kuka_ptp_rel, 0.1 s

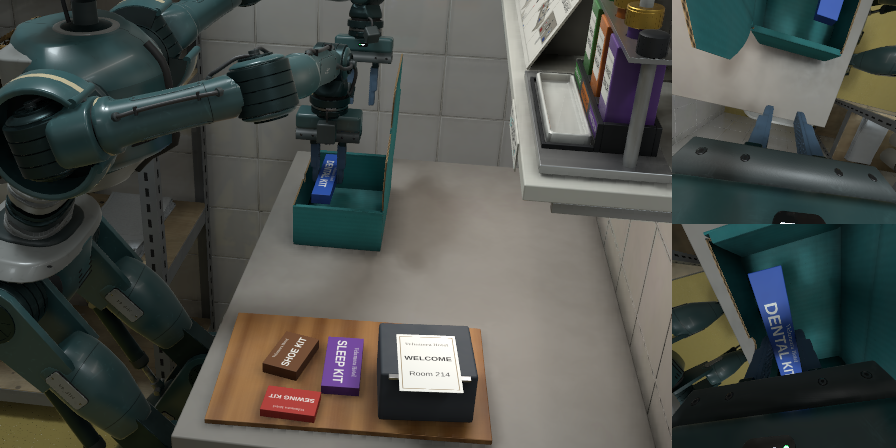R joints 105 -8 -103 79 108 -79 -7, 398 122 883, 0 0 -100, 100 0 0, 32. L joints 120 70 -111 101 110 -90 -60, 430 350 946, 0 -18 -98, -100 -1 0, 30. Torso joints 291. Base. Camera 586 -1295 1555, -11 87 -48, 99 13 2

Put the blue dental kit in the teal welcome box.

R: PTP_REL {A1 -1.44, A2 -0.47, A3 -1.39, A4 -0.24, A5 -1.06, A6 1.50, A7 0.20}
R: GRIP(29.9)
